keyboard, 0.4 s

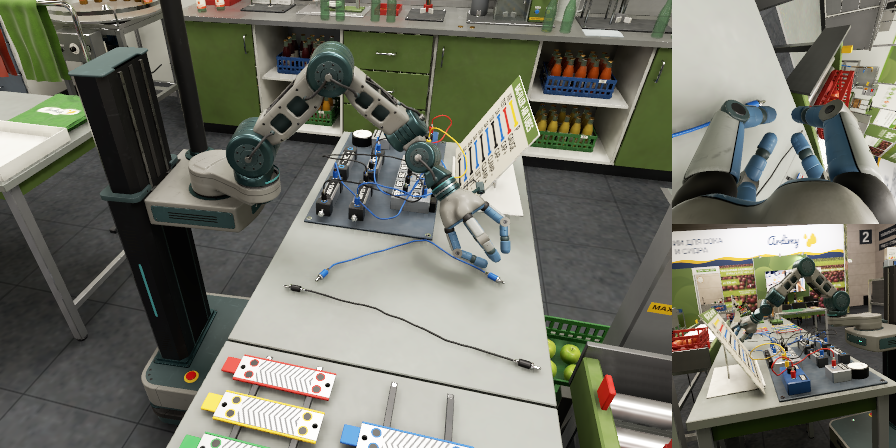R 337 655 791, 55 60 -58, -22 -57 -79, 35, tips 0 -27 158, 27 0 158, 0 27 157, -27 0 157. Base. Camera 1584, 0 59 81, 100 1 0

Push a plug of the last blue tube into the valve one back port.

> d14 f41 w3 k1 e1 l1
